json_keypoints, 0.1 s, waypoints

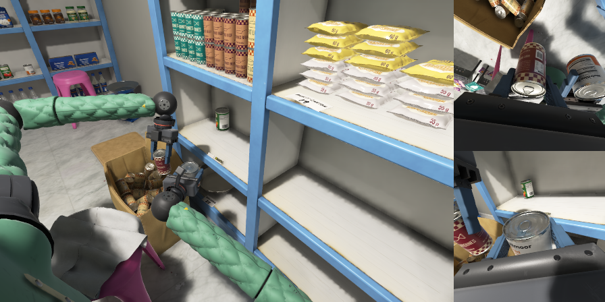R 547 450 518, 78 61 -13, 61 -79 0, 67. L 481 559 545, -34 -17 -93, 45 -89 0, 53. Camera 214 -181 1080, 52 65 -56, 78 -63 -1
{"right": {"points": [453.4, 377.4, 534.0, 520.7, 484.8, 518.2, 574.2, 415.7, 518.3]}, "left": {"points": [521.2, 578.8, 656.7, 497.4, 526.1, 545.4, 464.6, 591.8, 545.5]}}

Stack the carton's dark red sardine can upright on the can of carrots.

{"right": {"points": [453.8, 377.3, 534.3, 524.4, 480.6, 518.6, 571.5, 419.7, 518.7]}, "left": {"points": [534.4, 557.3, 700.5, 507.2, 505.8, 591.0, 476.2, 560.6, 591.0]}}
